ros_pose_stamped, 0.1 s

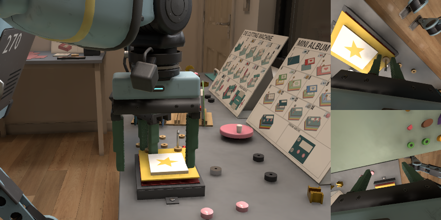R 398 -383 144, 0 -1 -100, -100 -3 0, 87. L 397 -98 49, 1 0 -100, -51 86 -1, 26. Base. Camera 374 -842 348, 8 96 -27, 100 -8 0
right_pose: {position: {x: 0.3976, y: -0.3825, z: 0.1443}, orientation: {x: 0.719, y: -0.695, z: 0.002, w: 0.005}}
right_gripper: {position: 0.0868}
left_pose: {position: {x: 0.3971, y: -0.0979, z: 0.0489}, orientation: {x: -0.263, y: 0.965, z: -0.002, w: 0.005}}
left_gripper: {position: 0.0259}
base: {forward: 0.0000, left: 0.0000, turn_left: 0.000}

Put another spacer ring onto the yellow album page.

right_pose: {position: {x: 0.3980, y: -0.3826, z: 0.1442}, orientation: {x: 0.719, y: -0.695, z: 0.002, w: 0.004}}
left_pose: {position: {x: 0.3971, y: -0.0979, z: 0.0487}, orientation: {x: -0.263, y: 0.965, z: -0.002, w: 0.006}}
left_gripper: {position: 0.0335}
base: {forward: 0.0000, left: 0.0001, turn_left: 0.000}
